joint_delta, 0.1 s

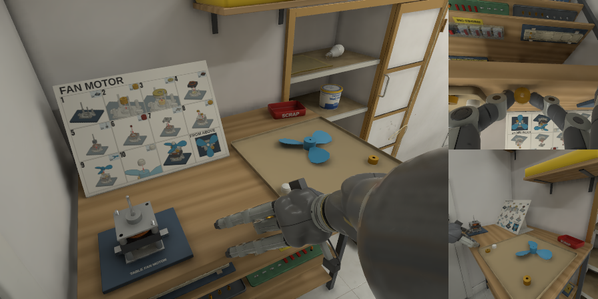R joints -93 86 -38 131 23 -50 4, 470 219 24, 71 11 -70, -8 99 7, 19, tips 0 -24 176, 30 114 166, 0 18 177, -30 118 163. Torso joints 903. Base. Camera 117 463 488, 78 -32 -55, -41 -91 -5

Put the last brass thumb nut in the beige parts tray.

R505487496507487499500485t500513496i500495503m500484493r500492506 B500500500
